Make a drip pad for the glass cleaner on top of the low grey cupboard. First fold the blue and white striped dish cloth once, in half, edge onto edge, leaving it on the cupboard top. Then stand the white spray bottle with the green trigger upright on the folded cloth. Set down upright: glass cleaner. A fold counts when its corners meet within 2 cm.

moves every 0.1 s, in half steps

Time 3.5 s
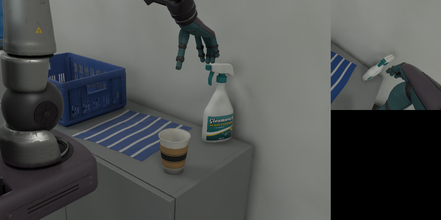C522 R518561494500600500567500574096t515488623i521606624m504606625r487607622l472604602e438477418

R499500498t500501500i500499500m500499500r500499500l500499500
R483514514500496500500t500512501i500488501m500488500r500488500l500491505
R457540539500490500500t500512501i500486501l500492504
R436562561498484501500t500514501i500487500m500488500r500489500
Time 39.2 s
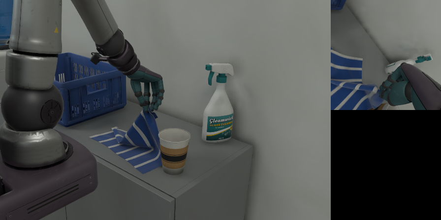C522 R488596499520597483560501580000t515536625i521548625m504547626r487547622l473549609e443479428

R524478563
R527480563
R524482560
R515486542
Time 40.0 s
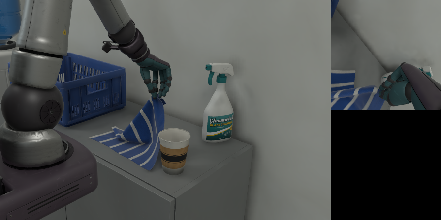C522 R493591514520597483560501580000t515536625i521548625m504547626r487547622l473549609e449481435

hold
hold
hold
hold
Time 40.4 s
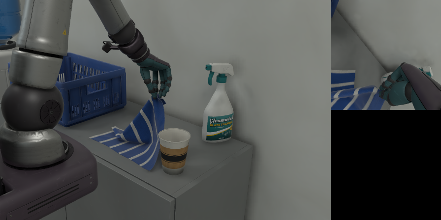C522 R493592514520597483560501580000t515536625i521548625m504547626r487547622l473549609e449481435

hold
hold
R515500503
R533502510499500498500
R543504512
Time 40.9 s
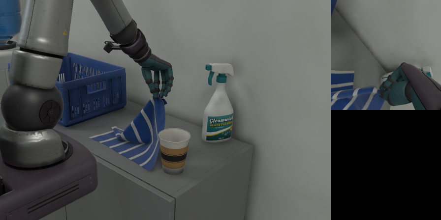C522 R494592514520597483560501580000t515536625i521548625m504547626r487547622l473549609e450482436

R539504507498500497500
R515506480496498495500
R493508452495496491500
R473510430494496489500
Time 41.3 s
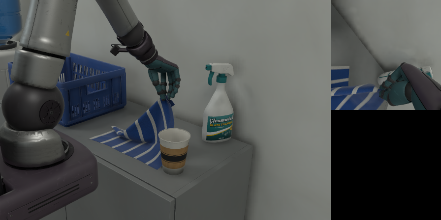C522 R500593514522596481560502580000t515536625i521548625m504547626r487547622l473549609e451482437

R466510425493496491500
R466514425493496491500
R467518426491496489500
R465520431491496489500
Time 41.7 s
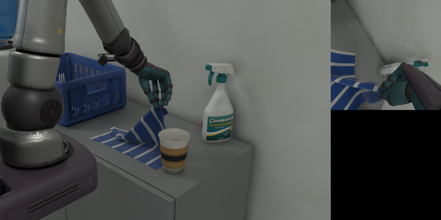C522 R494596500530593478557501582000t515537625i521548625m504547626r487547622l473549609e445480431

R465522433491498489500
R467526439491498489500
R468530444491498489500
R471534447494498492500
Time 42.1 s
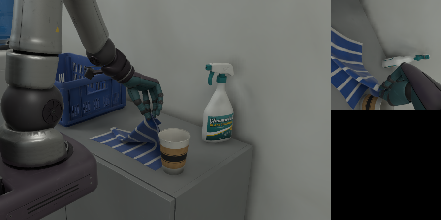C522 R488600489537589474556501583000t515537625i521549625m504547626r487547622l473549609e443479429

R472538448
R476538450
R480536455
R486526470
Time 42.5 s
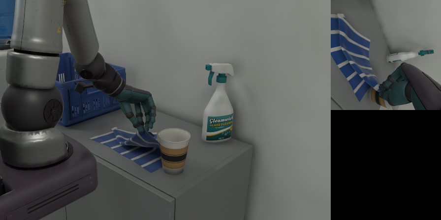C522 R484606480538588473556502583000t515537625i521549625m504547626r487547622l473549609e443480432

hold
hold
hold
hold
R496514482501504504500
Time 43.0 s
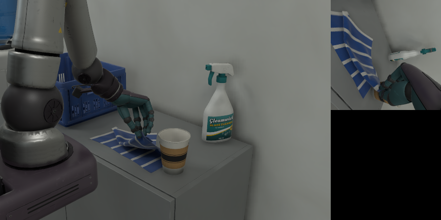C522 R483608479538588472556502583000t515537625i521549625m504547626r487547622l473549609e444480433

R492530468499508508500
R490544459499512511500
R489546460499512511500
R490546465500510510500
